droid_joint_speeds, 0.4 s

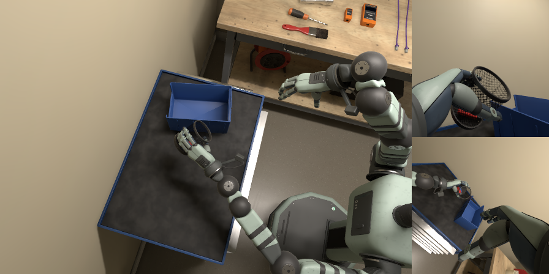R joints 161 -9 1 31 64 -95 -56, 475 -179 373, 0 0 -100, 100 0 0, 81, tips 13 -10 103, 18 89 104, 3 90 105, -11 90 102. L joints 92 11 104 54 5 10 -57, 747 -72 179, 48 -80 -35, -73 -14 -67, 78, tips 13 7 104, 17 -85 105, 3 -82 105, -10 -86 102. Torso joints 623. Camera 625 271 1087, 9 -36 -93, -96 -28 2

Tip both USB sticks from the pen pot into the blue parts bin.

[0.00, 0.00, 0.00, 0.00, 0.00, 0.00, 0.00, 0.00, 0.000, 0.000, 0.000, 0.000, 0.000, 0.000, 0.000, 0.000, 0.000, 0.000, 0.000, 0.000, -0.01, 0.01, 0.00, 0.02, 0.00, 0.01, 0.00, 0.22, 0.000, 0.000, 0.000, 0.000, 0.000, 0.000, 0.000, 0.000, 0.000, 0.000, 0.000, 0.000, 0.000]
